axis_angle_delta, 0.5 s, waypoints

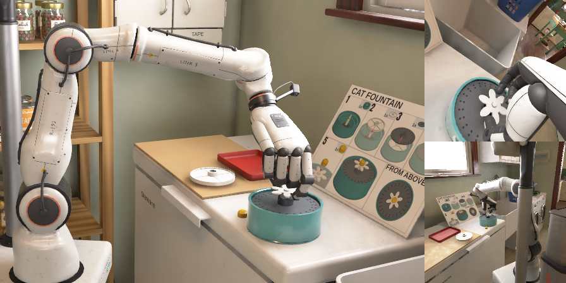R 608 0 92, 2 1 -100, 48 -88 0, 34, tips 22 28 163, 22 105 164, 9 62 105, -14 57 94, -30 55 85. Base. Camera 441 -1340 596, 0 96 -28, 100 2 4

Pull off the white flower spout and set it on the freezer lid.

position: 0.0 0.0 -0.4; rotation: -0.45 0.76 0.47 0.1; gripper: 0.9; thumb: 0.2 1.2 -0.9; index: 0.2 -0.9 -0.8; middle: 0.0 0.0 0.0; ring: 0.0 0.0 0.0; little: 0.0 0.0 0.0
